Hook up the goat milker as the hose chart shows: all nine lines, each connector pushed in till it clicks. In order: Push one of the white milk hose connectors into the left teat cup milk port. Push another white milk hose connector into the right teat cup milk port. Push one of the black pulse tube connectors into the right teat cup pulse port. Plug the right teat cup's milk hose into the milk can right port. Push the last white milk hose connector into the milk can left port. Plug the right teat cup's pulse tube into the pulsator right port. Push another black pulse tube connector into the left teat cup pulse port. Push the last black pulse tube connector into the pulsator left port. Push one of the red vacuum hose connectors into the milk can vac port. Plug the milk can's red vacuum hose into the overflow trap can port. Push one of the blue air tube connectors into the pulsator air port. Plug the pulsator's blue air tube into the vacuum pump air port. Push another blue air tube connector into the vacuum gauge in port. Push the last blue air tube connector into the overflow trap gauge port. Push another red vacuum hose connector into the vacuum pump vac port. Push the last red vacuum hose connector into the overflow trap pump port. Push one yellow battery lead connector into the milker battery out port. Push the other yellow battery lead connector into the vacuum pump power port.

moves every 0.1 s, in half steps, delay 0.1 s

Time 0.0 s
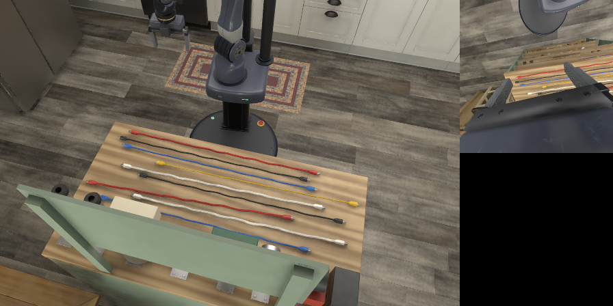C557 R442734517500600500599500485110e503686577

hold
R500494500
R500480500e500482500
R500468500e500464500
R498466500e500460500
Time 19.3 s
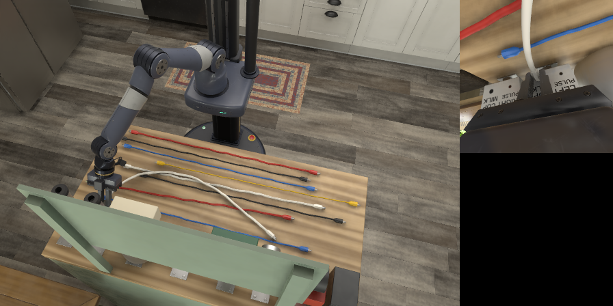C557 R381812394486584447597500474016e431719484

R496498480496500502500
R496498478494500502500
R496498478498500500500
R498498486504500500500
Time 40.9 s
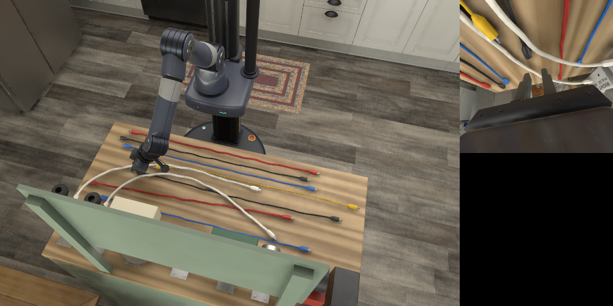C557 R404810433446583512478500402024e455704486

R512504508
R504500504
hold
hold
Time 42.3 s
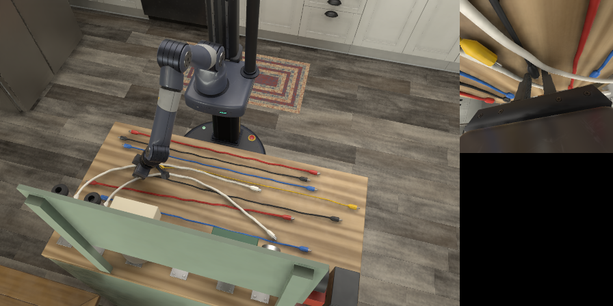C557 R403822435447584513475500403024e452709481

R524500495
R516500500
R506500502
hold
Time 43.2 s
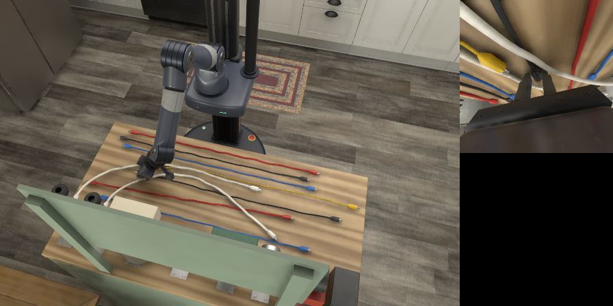C557 R407822434447583513475500403017e454709481

hold
hold
hold
R496478500
R492452498500496498500
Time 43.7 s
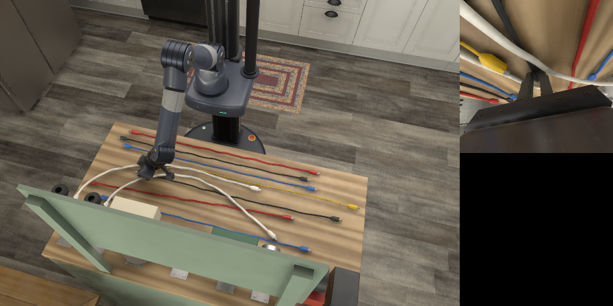C557 R407821434447584513475500403016e454709481

R488436498500480500500
R484438498500464500500
R478442494500456500500
R472448491500452500500
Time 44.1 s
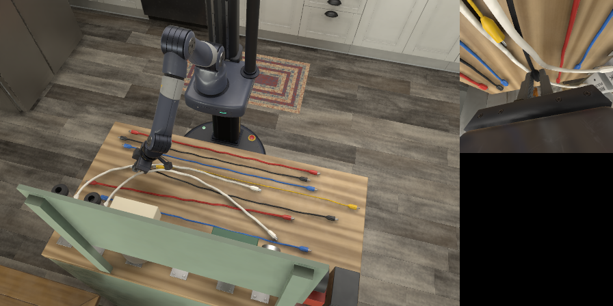C557 R403807433445584501499500400016e455699491

R464458489500452500500
R458466487500452500500
R454474483500452500500
R452482481500452500500
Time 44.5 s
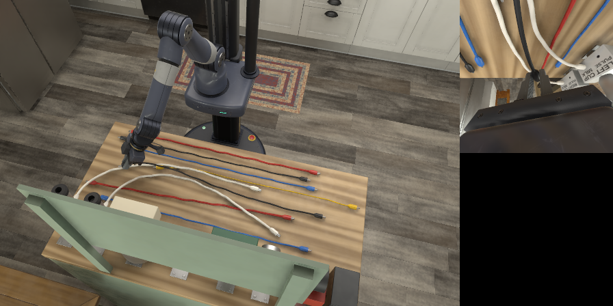C557 R394800429449584481535500406016e452695499

R450490481500452500500
R450494481500452498500
R450498481500452498500
R452500481500452500500
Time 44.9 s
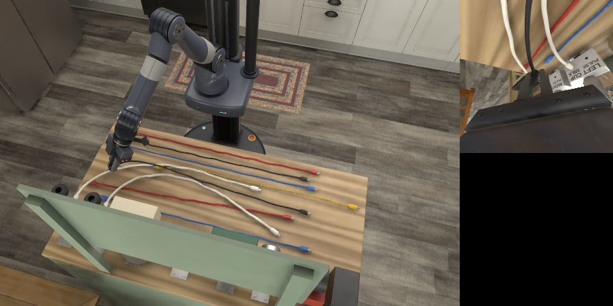C557 R383798425460584464566499425016e444696501

R450498479500450500500
R449498477500450500500
R453498473498450500500
R459496465498450500500
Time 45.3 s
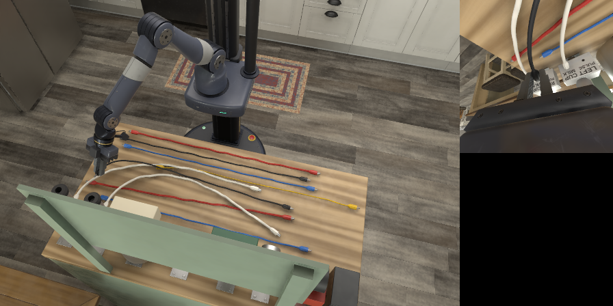C557 R371799419475584452588500453016e433702501

R463496459498460502500
R469498455498474502500
R481500460500486500500
R489498470
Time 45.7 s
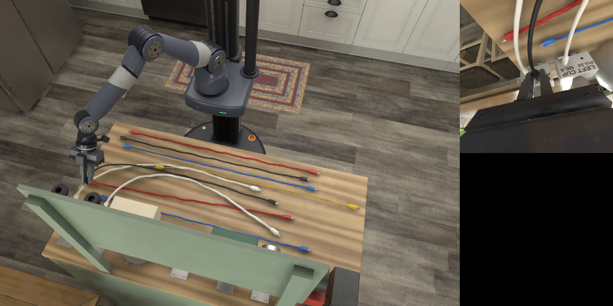C557 R364799410486584447596500473016e426711496

R496498482
hold
hold
R500498502
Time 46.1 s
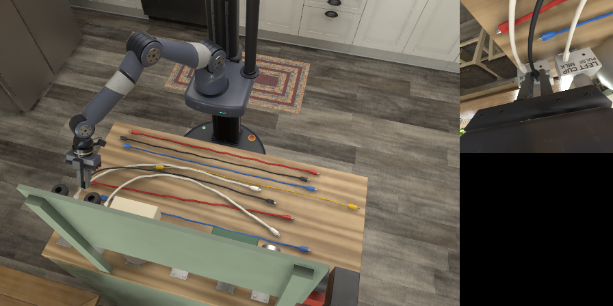C557 R364799407486584447596500474016e425713494

R500498502
hold
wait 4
R504514500
R506530498
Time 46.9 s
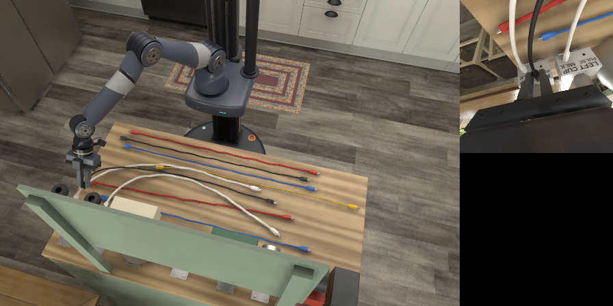C557 R364800407486584447596500474016e425714494

R508542494
R506546490
R506542488
R502530486
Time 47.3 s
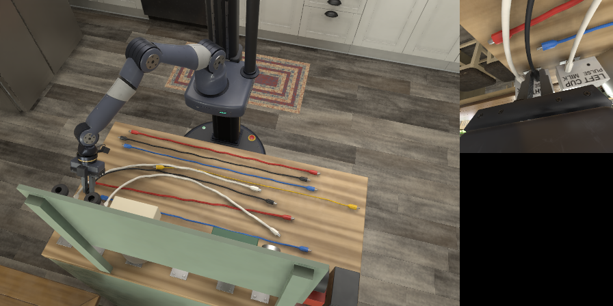C557 R365810405486584447596500474016e423719491

R502518486502500500500
R500508486
R498502486
R496498488
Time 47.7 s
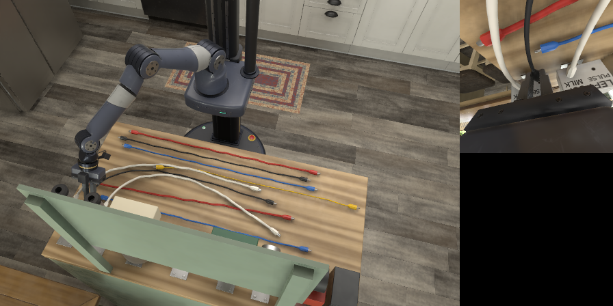C557 R365813401486584448596500474016e422723488

R496498488
R496496486
R496498482
R494500480
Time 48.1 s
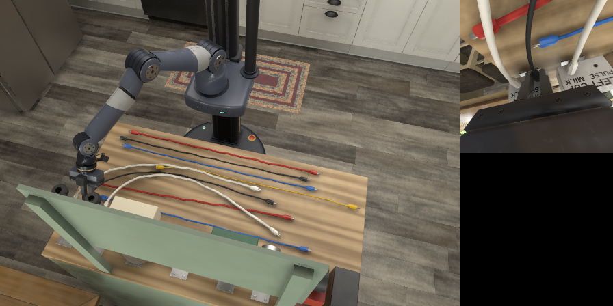C557 R364813398486585449596500474016e422725486

R494500480496500502500
R493500476494500502500
R496500480498500502500
R496500484504500500500
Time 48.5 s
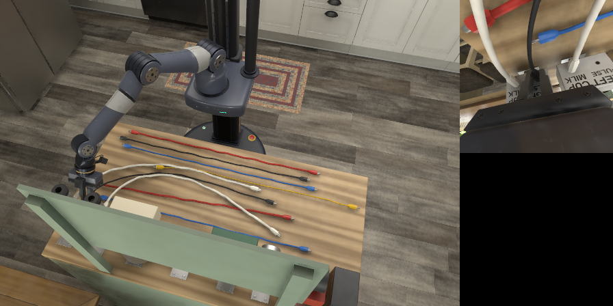C557 R363813397487585449597500474016e422727485

R496500488500500500500
R498500492494500502500
R498500494
hold
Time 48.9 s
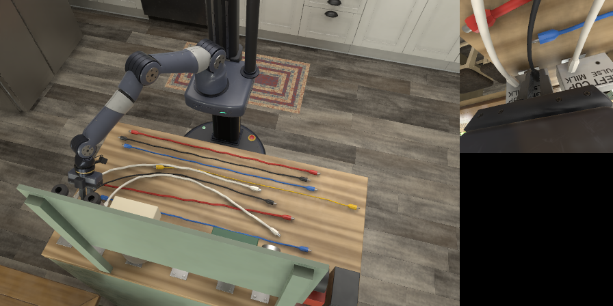C557 R363813397487585449597500474016e422727485

hold
R500500496
R500500498
R500500500
hold
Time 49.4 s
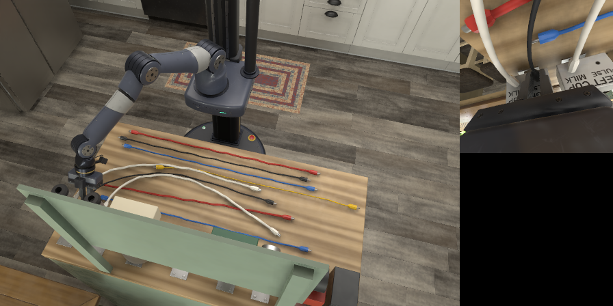C557 R363813397486585448597500474016e422727486

hold
hold
R500498502
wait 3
R500498502500500500510
R500498502500500500508
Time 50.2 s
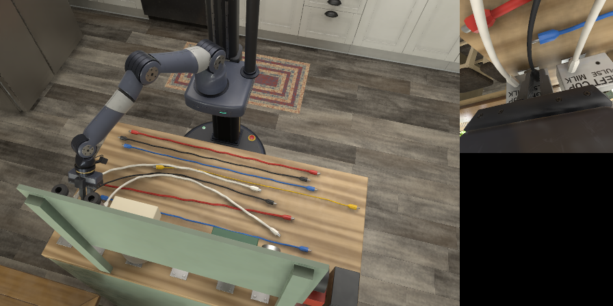C557 R363813397487585448597500474016e422726486

hold
hold
R504492508
R510476522
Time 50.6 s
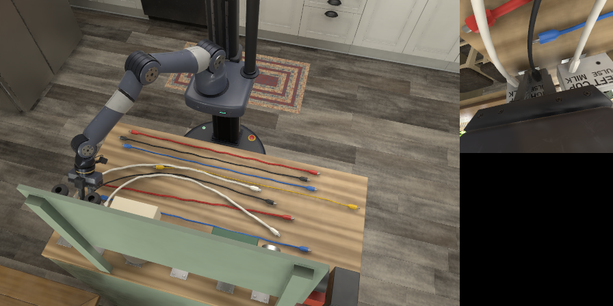C557 R364812397486585448597500474024e422726486

R525462541
R551456559498494500500
R579460562498484500500
R603474548500474500500
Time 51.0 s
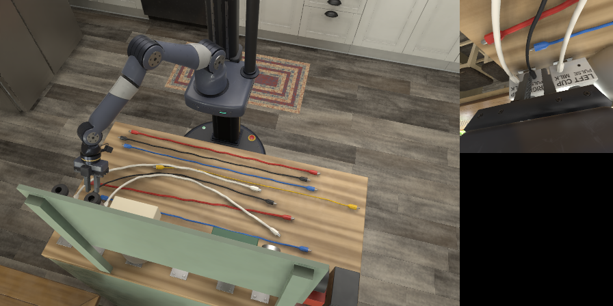C557 R374804408489584447598500479024e428710494

R619488527502466500500
R624498515500464500500
R624502507500464500500
R624504503500464498500
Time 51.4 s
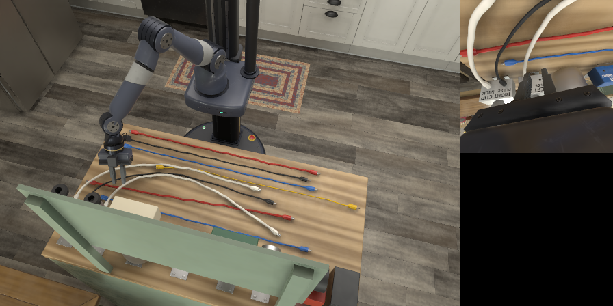C557 R400803413502584446600501505024e439700498

R626504503500464498500
R624504505500464500500
R626506505500462500500
R622506503500464498500
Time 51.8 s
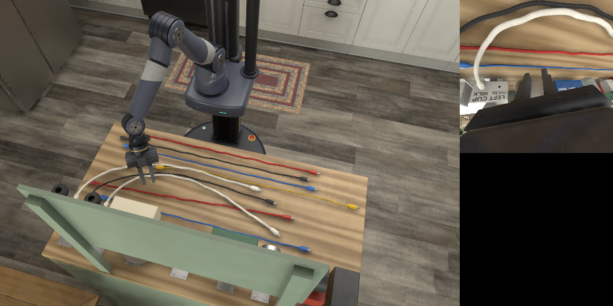C557 R427804413516584449595501531024e448696498

R624504503500464498500
R620502505500464498500
R622504505500464498500
R622506505500466498500
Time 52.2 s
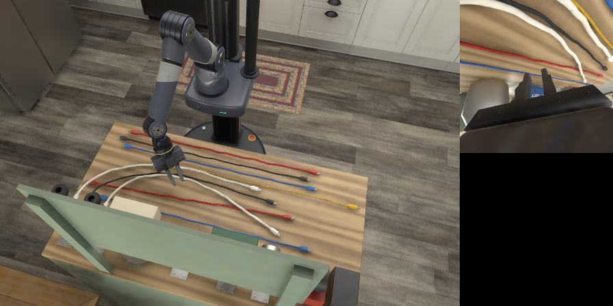C557 R455805414530584455583500556024e457695497

R622504503500464500500
R618504505500464500500
R618504505500466498500
R618504505498466498500
